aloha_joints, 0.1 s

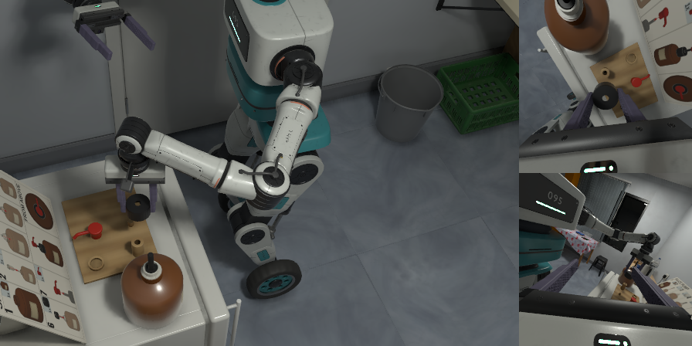R joints 50 33 -36 86 -43 87 -85, 415 -40 273, -41 91 -7, 86 41 30, 128. L joints 84 60 -69 92 -93 106 108, 480 364 157, 0 0 -100, 97 -23 0, 57. Torso joints 373. Base. Camera 611 1289 1522, -26 -55 -79, -95 30 10
[1.458, 1.039, -1.202, 1.607, -1.618, 1.843, 1.888, 0.44, 0.877, 0.572, -0.627, 1.494, -0.757, 1.517, -1.479, 1.00, 0.373, 0.000, 0.000, 0.000]

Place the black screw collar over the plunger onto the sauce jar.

[1.528, 1.101, -1.192, 1.562, -1.594, 1.910, 1.930, 0.40, 0.877, 0.572, -0.628, 1.494, -0.757, 1.516, -1.479, 1.00, 0.374, 0.000, 0.000, 0.000]
